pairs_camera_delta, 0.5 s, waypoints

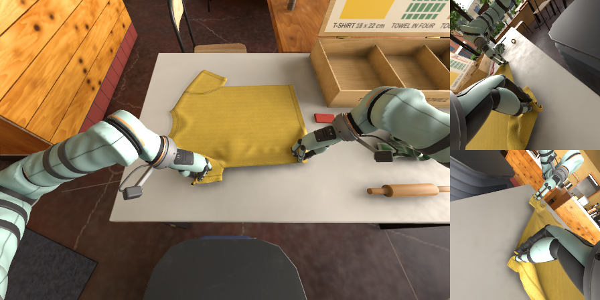R 213 20 468, 0 50 86, -100 -2 1, 0, tips 13 33 106, 19 45 106, 4 46 106. L -69 68 430, 0 49 87, -99 12 -7, 0, tips 9 -36 104, 18 -43 106, 3 -47 105. Base. Head 0 46. Camera 1212, 0 -46 -89

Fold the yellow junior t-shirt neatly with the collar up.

R: position x=+1 y=+6 z=+2 rotation rx=+1.7 ry=+0.4 rz=-0.2 thumb thumb_x=+4 thumb_y=+35 thumb_z=-18 index index_x=-3 index_y=-23 index_z=-12 middle middle_x=+0 middle_y=-13 middle_z=-7 | L: position x=+0 y=+12 z=+8 rotation rx=+1.3 ry=+0.0 rz=+0.0 thumb thumb_x=+8 thumb_y=-29 thumb_z=-16 index index_x=-2 index_y=+21 index_z=-11 middle middle_x=+2 middle_y=+10 middle_z=-5 | base forward=+0 left=+0 turn_left=+0.0
